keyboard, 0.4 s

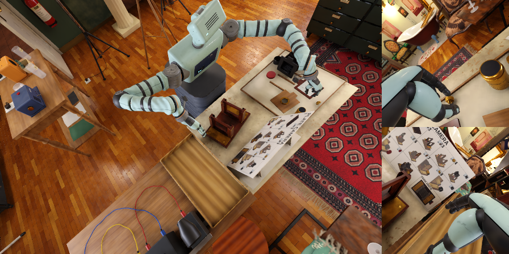R -129 783 340, 0 100 0, 77 0 -63, 81, tips 13 -10 103, 18 89 104, 3 90 105. L 501 925 565, -1 100 -1, -75 0 66, 11, tips 13 -23 105, 13 -56 105, 5 -37 63. Base. Camera 1037, -18 89 41, 98 20 0

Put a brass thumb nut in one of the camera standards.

L> d13 f8 k2 q16 j2 z12
